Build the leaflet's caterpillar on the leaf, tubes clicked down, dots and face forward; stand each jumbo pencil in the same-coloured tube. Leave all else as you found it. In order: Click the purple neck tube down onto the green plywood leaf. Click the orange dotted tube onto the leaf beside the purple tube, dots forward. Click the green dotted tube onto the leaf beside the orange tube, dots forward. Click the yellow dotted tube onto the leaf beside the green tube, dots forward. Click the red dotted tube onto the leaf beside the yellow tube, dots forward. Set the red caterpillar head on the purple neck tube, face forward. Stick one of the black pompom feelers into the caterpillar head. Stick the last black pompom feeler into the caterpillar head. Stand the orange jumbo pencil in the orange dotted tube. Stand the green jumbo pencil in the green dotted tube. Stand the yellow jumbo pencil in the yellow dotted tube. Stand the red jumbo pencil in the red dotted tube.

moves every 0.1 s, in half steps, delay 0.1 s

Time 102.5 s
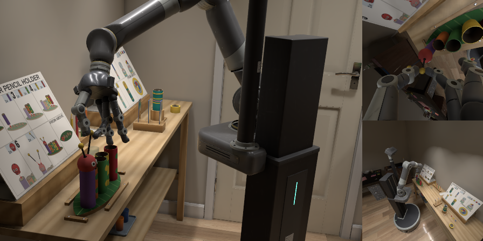C517 R440601526497584445564543563011t500481675i530595676m500515678r470603673e523502604

R498512496
R498510496
R501506497
R502504499
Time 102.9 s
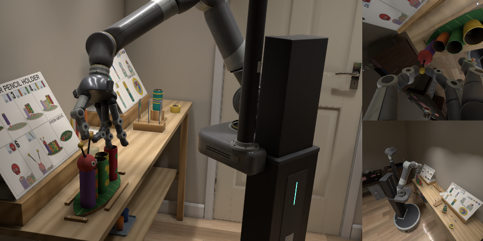C517 R440603525497584445565543563011t500481675i530595676m500515678r470603673e521503604

hold
hold
hold
R500500500t500504499m500494498r500503499
R500502500t500499500m500499500r500501500
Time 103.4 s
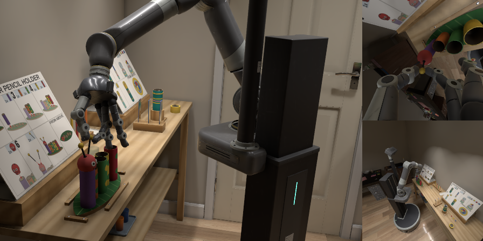C517 R440603525497584445565543563011t500481675i530595676m500515678r470603673e521503604

Rt500498500m500501500
Rt500497500m500503500
R501496502t500496500m500504500
R500492504t500495500i500508496m500507500r500506496
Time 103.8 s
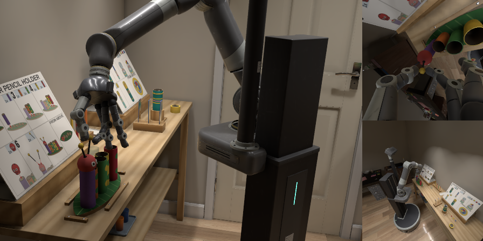C517 R440603525497584445565543563017t500478676i530595676m500518678r470603674e521503604

R501482511t500496500i500517491r500508495
R501476515i500517491r500515489
R501476515i500516490r500511492
R502482513i500514489r500514489
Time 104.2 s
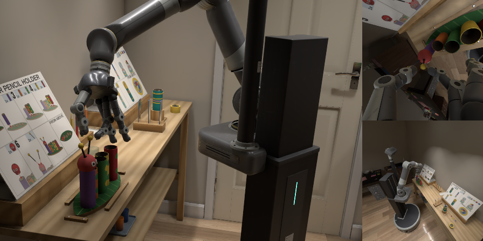C517 R440599528497584445565544563026t500474676i530612667m500524678r470611668e524502605

R501490506i500511491r500513490
Ri500508493
Rr500505496
Rr500503497
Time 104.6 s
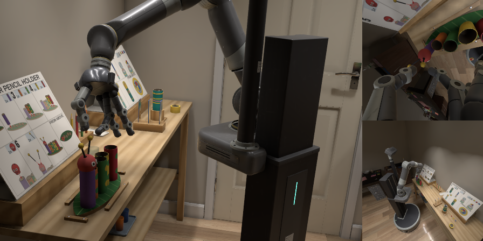C517 R440598529497584445565543563027t500474676i530624658m500524678r470623659e525501605

R498500505t500501500
R493498530502502499500
R485496561506504499500
R477496589509504500500
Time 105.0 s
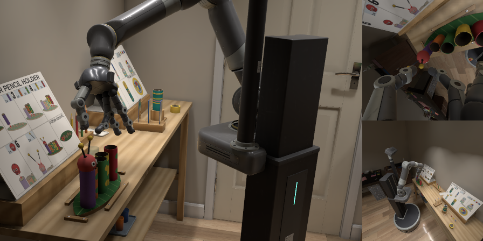C517 R438597536496585447566542563026t500474676i530624657m500524678r470624657e526501606

R472496605511506499500
R469496613513508498500
R470496611514508497500
R470496611516508496500
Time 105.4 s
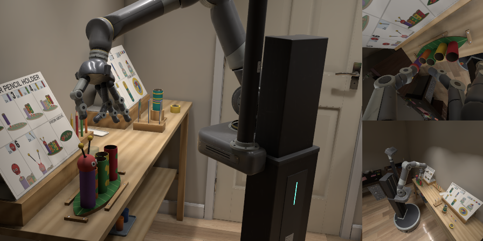C517 R432596560494589455569536563026t500475676i530624657m500524678r470624657e527501609

R468496612516508496500
R470496611518508496500
R470498611518510496500e480514523
R469498609518510496500
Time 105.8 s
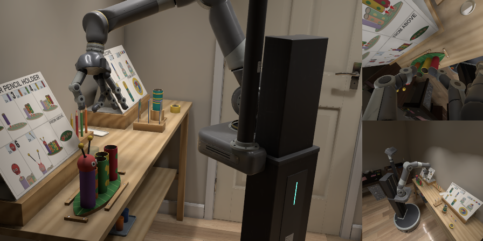C517 R425596585494594467574526562026t500475676i530624657m500524678r470624657e523503613

R468498612518510496500
R469500609518510496500
R469502609517510494500
R470502611517508494500
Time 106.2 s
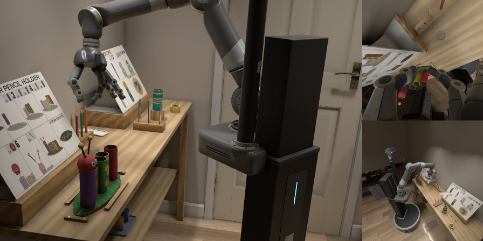C517 R418595610496598479580515558026t500475676i530624657m500524678r470624657e517508618

R470504611518508496500
R469506609518510496500
R469510609515508495500
R470516611515508495500
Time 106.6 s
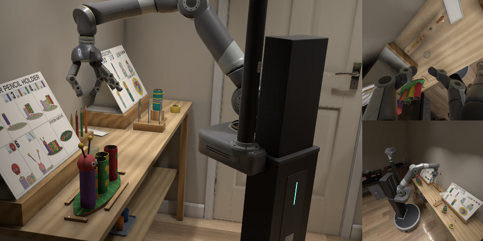C517 R411597635499600491584505554026t500475676i530624657m500524678r470624657e508515623

R470522611513508496500
R474530600512506496500
R478540587510506497500e462552532
R485546559508504498500e475540526
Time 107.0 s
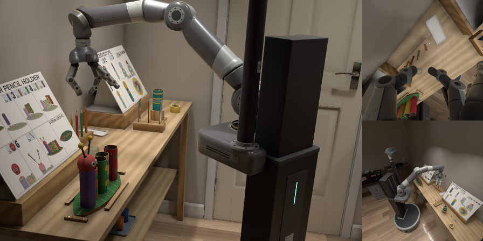C517 R405603657503600500587498550026t500475676i530624657m500524678r470624657e498527630

R493546535
R497528513503500501500
hold
hold
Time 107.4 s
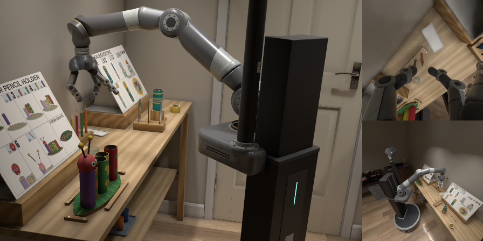C517 R404610662504600502587496549026t500475676i530624657m500524678r470624657e496531632

R499500498
hold
hold
hold
R499500498
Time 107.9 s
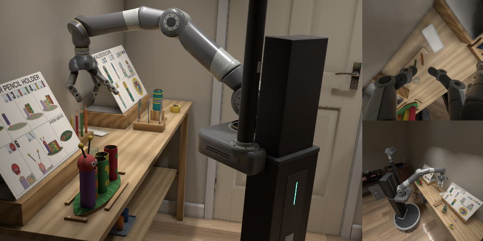C517 R404610662503600502587496549026t500475676i530624657m500524678r470624657e496530632

hold
hold
hold
R503514501
R505530502
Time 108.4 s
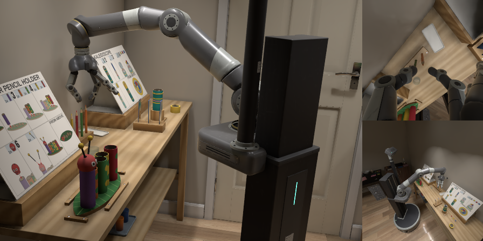C517 R404610662503600502587496549026t500475676i530624657m500524678r470624657e496531632

R504538503
R501538502
R503534501
R503528501t500504500m500495500
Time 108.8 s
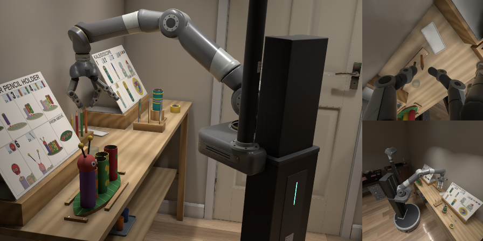C517 R405619662503600502587496549026t500475676i530624657m500524678r470624657e495532633

R503522501t500505500
R500516500m500495500
R500510500t500505500m500495500
R500508500t500505500m500495500
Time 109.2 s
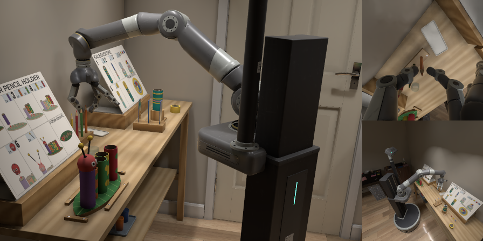C517 R405623662503600502587496549017t500479676i530624657m500519678r470624657e495532633

Rm500495500
Rt500505500m500494500
Rt500504500m500495500
Rt500501500m500498499
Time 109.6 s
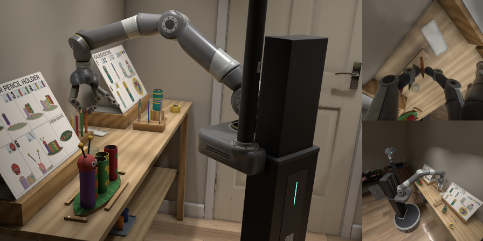C517 R405624662503600502587496549007t500483676i530624657m500514679r470624657e495533633

Rt500502499i500499502m500494497r500498501
Rt500505497i500495505m500490495r500493506
Rt500507497i500493506m500488495r500493506
Ri500493506r500492506
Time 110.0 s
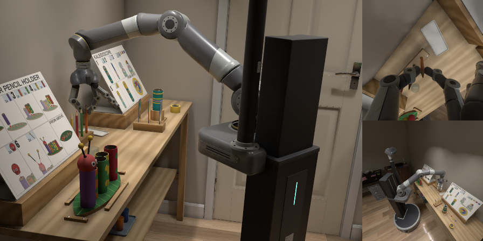C517 R405624662503600502587496549005t500484676i530622659m500513678r470621660e495533633

R503498501i500492506r500492506
Ri500492506r500492506
Ri500492506r500492505
Ri500492505r500492505
